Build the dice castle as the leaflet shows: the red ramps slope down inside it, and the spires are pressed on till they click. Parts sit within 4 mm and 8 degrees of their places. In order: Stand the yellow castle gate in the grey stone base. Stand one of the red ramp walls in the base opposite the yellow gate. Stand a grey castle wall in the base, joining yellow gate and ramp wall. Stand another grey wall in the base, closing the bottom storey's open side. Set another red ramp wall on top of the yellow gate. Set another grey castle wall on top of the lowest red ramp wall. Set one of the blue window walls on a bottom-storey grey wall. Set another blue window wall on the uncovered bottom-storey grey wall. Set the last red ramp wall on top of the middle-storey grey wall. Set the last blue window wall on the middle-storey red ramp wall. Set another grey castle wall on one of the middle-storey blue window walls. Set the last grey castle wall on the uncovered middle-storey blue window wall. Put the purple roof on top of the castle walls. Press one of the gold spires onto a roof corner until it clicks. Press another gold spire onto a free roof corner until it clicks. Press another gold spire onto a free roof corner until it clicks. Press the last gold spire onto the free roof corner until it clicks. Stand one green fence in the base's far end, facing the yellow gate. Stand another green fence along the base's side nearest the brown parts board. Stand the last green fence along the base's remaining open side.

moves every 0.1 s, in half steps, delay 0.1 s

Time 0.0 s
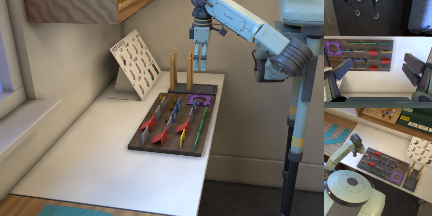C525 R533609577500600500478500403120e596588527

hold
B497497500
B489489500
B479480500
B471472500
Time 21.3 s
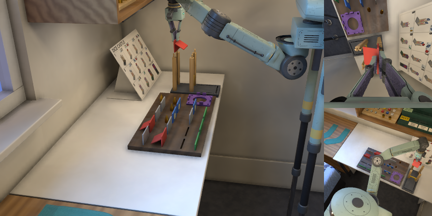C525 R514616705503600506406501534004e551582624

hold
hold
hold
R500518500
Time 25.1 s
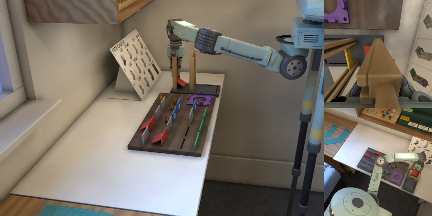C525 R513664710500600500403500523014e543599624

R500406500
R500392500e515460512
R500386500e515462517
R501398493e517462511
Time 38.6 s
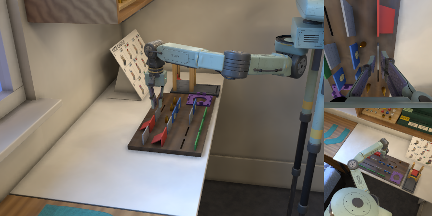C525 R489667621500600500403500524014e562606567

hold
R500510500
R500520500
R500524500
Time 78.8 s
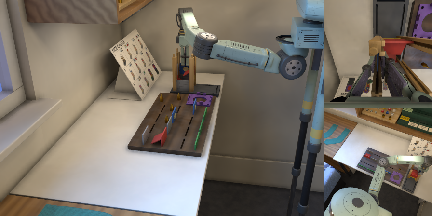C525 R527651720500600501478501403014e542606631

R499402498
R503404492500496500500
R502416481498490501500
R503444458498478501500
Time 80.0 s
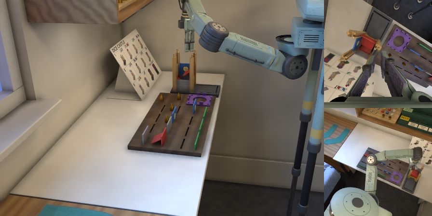C525 R528627692500600501529501404014e547592607

R504528428499462498500
R505532430499462498500
R505536430497462499500
R505542430499462498500e531506433
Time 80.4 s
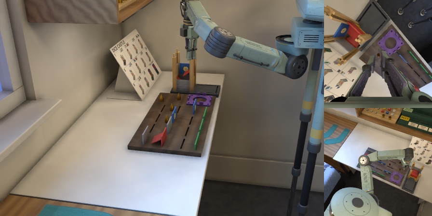C525 R529633677500600501554501416014e551593592

R505548430500462500500
R505552430500462500500
R503556431500462500500
R505562430499462498500
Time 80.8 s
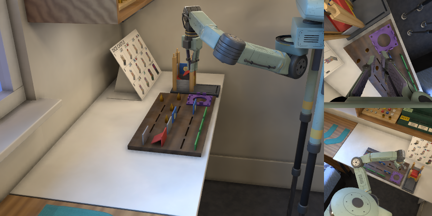C525 R530643662499600501576501435014e558596577

R506570429499460498500
R505572430500462500500
R504572433500464500500
R504562442499468498500
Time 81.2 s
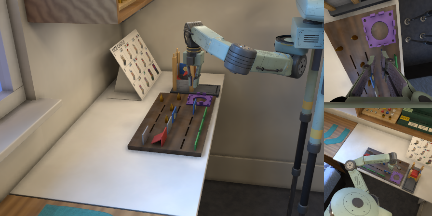C525 R531657648500600501591501459014e566601564

R505548457499476498500
R502526477498486501500
R501508493
hold
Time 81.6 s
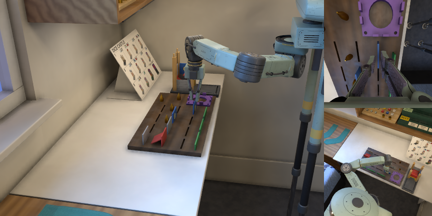C525 R532668638500600500597500476014e572605557

hold
R500508500
R500518500
R500524500
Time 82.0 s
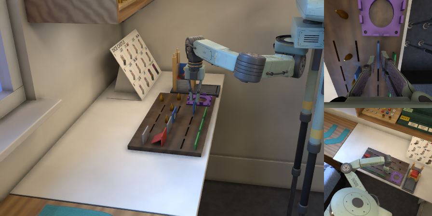C525 R532669638500600500597500476014e572606557

R500522500
R501514502
hold
R500500500
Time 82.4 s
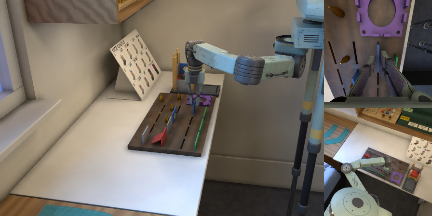C525 R532673638500600500597500476014e571608557

R500500500500500500486
hold
hold
hold
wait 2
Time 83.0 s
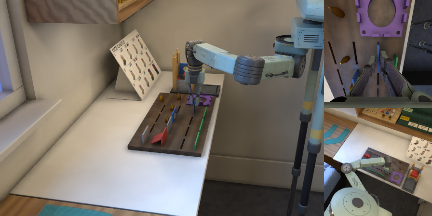C525 R532673638500600500597500476007e571608557

hold
hold
hold
hold
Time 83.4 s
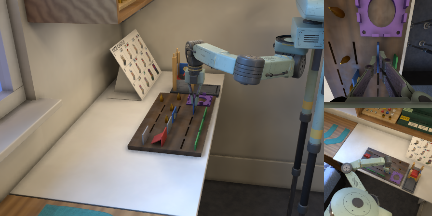C525 R532673638500600500597500476004e571608557

R500496500
R500474500502500499500
R498448501
R496422506502494499500
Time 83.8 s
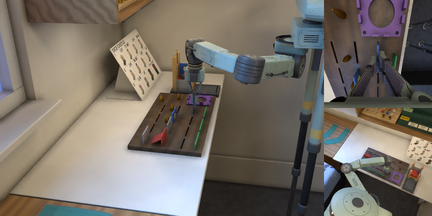C525 R532669638500600501597500476004e571607557

R497408515502488499500
R495416530500476500500
R494436541500468500500
R491450548502462499500
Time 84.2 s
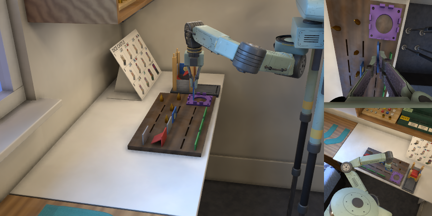C525 R531651643500600501599500489004e571598560

R491456548502462499500e474482536
R491458548502462499500e467496537
R491458548503462501500e475486538
R491454548501462502500e478480541
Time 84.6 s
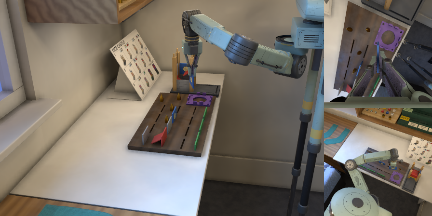C525 R529642653500600502599499517004e566593568

R491452548501462502500e474490541
R490452546503462501500e476486541
R490452546503462501500e484474544
R492452545501462502500e481484546
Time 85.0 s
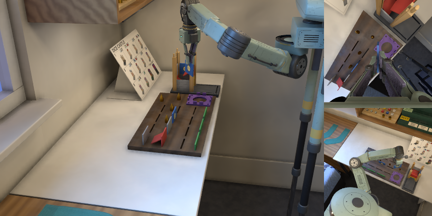C525 R527631663499600503590500544004e561589577

R492452545501462502500e479488547
R490454546501462502500e486478548
R493458547501462502500e486482548
R493466547503462501500e481494550
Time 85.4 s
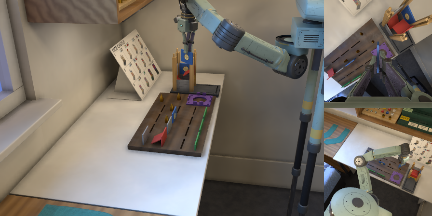C525 R525621673497600503574500567004e557585588

R492472549503462501500e485488553
R491480552501462502500
R494488557501462502500e488490556
R494498559501462502500e480506557
